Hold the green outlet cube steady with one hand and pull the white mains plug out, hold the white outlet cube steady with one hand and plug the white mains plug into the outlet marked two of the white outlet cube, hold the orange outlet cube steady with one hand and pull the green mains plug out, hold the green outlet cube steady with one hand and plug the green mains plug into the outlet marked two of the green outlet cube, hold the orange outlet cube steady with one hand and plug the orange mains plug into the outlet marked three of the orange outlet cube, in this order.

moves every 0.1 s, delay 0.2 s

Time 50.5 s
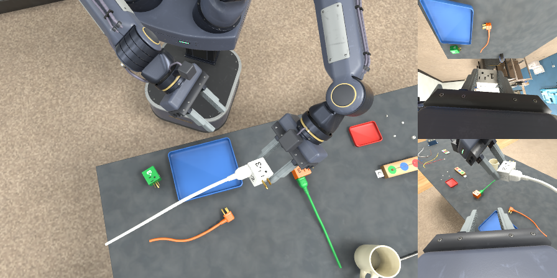C573 R506667310568560458451494413046e420617397 L531667278441567454546480413044e557612383

R498505499512508487500 L506494475507482504500
R498504499512508488500 L506494475506482504500
R498505499512508488500 L506495476506482503500
R498505500513507488500 L506496479508483501500
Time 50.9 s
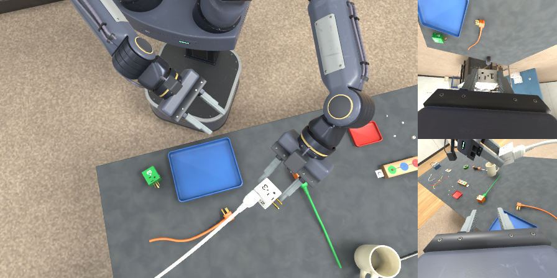C573 R505669309573555459441519421046e416620395 L533665267450569447568493427044e554614377

R497505500513507488500 L505498483510486498500
R498504500513507488500 L508511494511491495500
R498505500513507488500 L512527506511497493500
R498504500514507488500 L518541514508499494500
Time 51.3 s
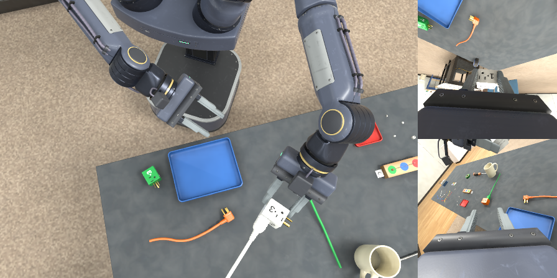C573 R504672309578549460439543434046e413623393 L536665259463576447583501444044e548618369

R498504500514506488500 L519547515505500497500e512506500
R498505500514506488500 L520551515502500499500
R498505499514505489500 L520551514
R498504499514505489500 L519550514
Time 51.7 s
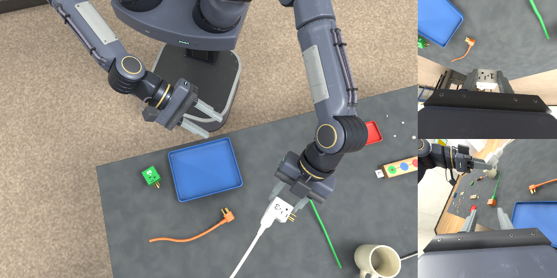C573 R504674308582543462443566451046e409627390 L543683263469584455583501445044e548621367

R498505500514505489500 L519551515
R497505500514505489500 L518552514
R497504500514504489500 L517552513
R498503500512503491500 L513548511
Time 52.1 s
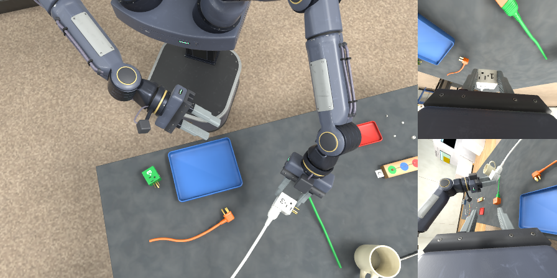C573 R503676307585537464452582470046e406632388 L552705269469584455583501445044e555624366

R498502500509503493500 L509543509
R499501501507502495500 L505534507
R499501501504501497500 L502526505
L501516503
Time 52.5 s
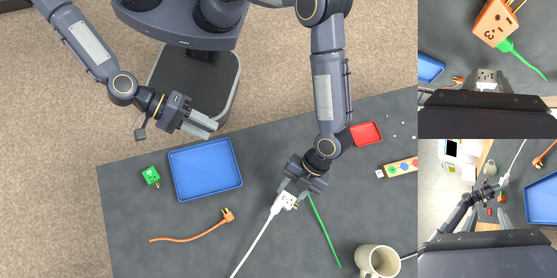C573 R503678307588532465461591487046e404636386 L557725272469584455583501445044e561632364

R499499501500500499500 L499511502
L499504501
L499501501500500500521
hold
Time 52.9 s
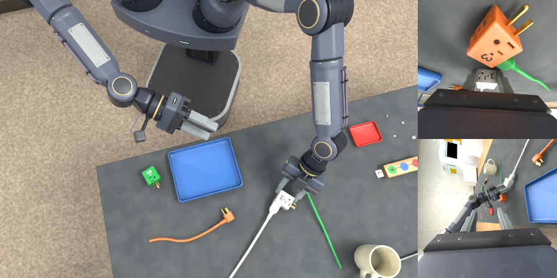C573 R503678306589531465463592489046e404637386 L557732273469584455583501445044e563636362

hold
hold
hold
hold
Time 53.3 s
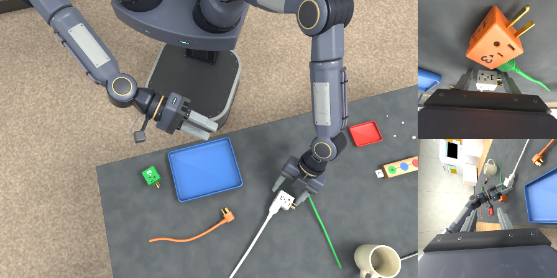C573 R503678306589531465463592489046e404637386 L557733273469584455583501445065e563637362

L502491505
L505482509
L508467513500501499500
L510458515501503498495e500477519
L513462518502508496500
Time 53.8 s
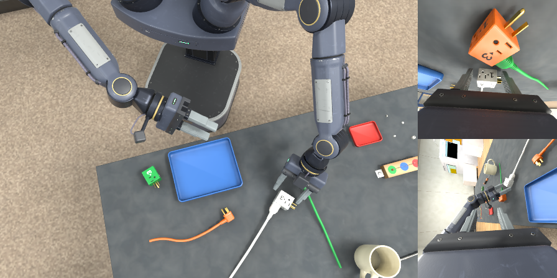C573 R503678306589531465463592489046e403637386 L558729274469584455583501445065e563634364

L517475520504514494500
L518488520505517494500
L518495519505518494500
L518498520505519494500
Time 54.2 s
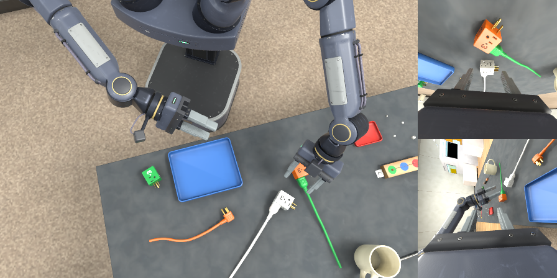C573 R503678307589531465463592489046e403637386 L564715281469587461577498436060e564626371

L518498519505519495500
L517498519505518496500
L516500518505517496500
L513505516504515497500
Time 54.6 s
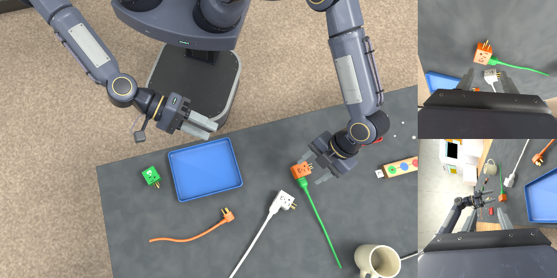C573 R503678306589531465463592489046e404637386 L572714289468592476557498418060e566628371

L509510512503512498500
L504511507502507499500
L501510504501504499500
L499506502
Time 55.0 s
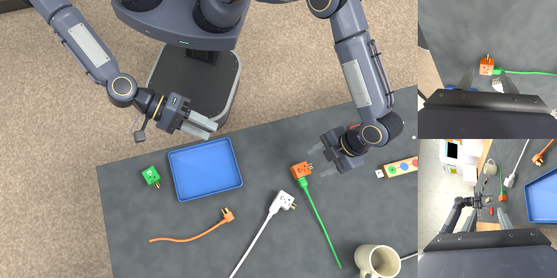C573 R503678306589531465463592489046e403637386 L578716295468594488538501407060e568632369

L499502501
hold
hold
hold
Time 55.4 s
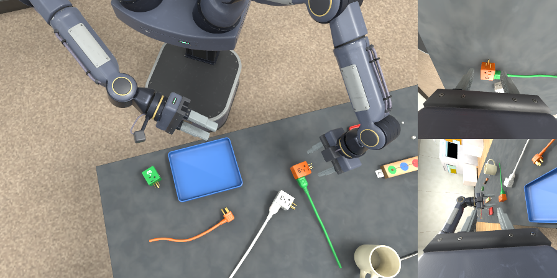C573 R503678306589531465463592489046e403637386 L578720295468594490534501406060e568633368

L497504500
L494511498499499501500
L492518497
L492521497
L492520498
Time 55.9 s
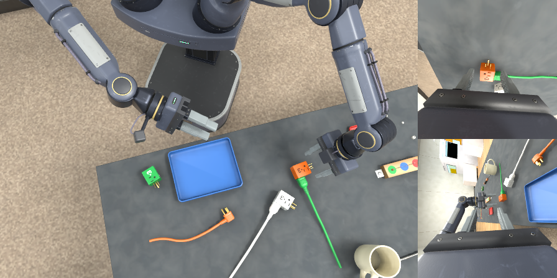C573 R503678306589531465463592489046e403637386 L577723294468594489535501406060e568634367

L493517499
L495510500
L497506501
L498502501
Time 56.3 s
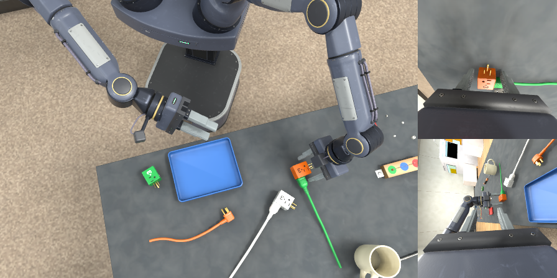C573 R503678306589531465463592489046e403637386 L574730293468594489535501406060e568638365

L499500501
hold
L500498501500500500460
L500498501500500500460
L499499501500500500460
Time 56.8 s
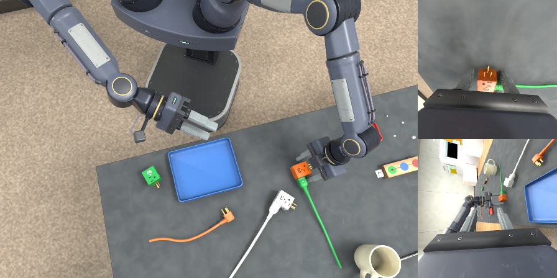C573 R503678306589531465463592489046e403637386 L573732293468594489535501406060e568639364

L499499501
L499499501499500500460
L500499501499500500460
L500498501500500500490
L499498501500500500490
